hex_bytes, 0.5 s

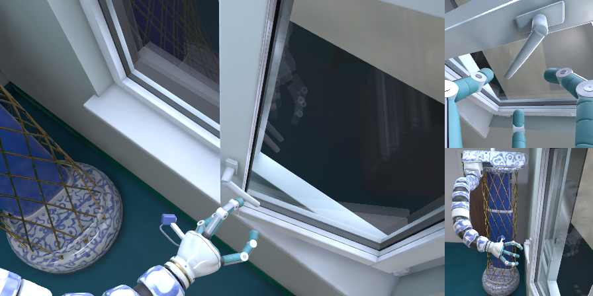R 32 785 203, 68 25 69, 63 -68 -37, 76, tips 0 -47 146, 40 23 147, -40 23 146. Camera 2102, 0 91 42, 100 0 0

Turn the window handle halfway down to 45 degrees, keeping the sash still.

7B180A68B8008008006008007B88008468298017D081D7FF
